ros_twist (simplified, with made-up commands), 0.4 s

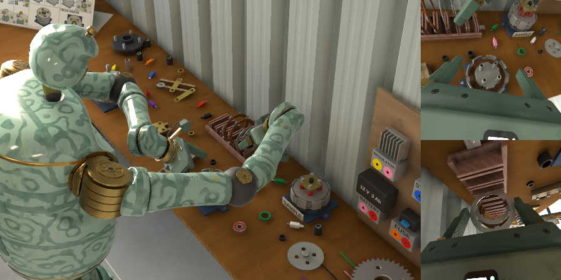R 626 -59 78, 0 63 -77, -100 1 0, 90. L 427 -99 103, 70 -30 -64, -38 -93 2, 110. Base. Camera -287 -1234 1363, 41 64 -65, 82 -57 -4

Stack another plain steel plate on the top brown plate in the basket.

right_twist: {linear: {x: -0.026, y: -0.073, z: 0.161}, angular: {x: -0.22, y: 0.02, z: 0.00}}
right_gripper: {position: 0.084}
left_twist: {linear: {x: 0.101, y: 0.119, z: 0.056}, angular: {x: -0.54, y: 0.85, z: 0.82}}
left_gripper: {position: 0.110}
cmd_vel: {linear: {x: 0.000, y: 0.000}, angular: {z: 0.000}}
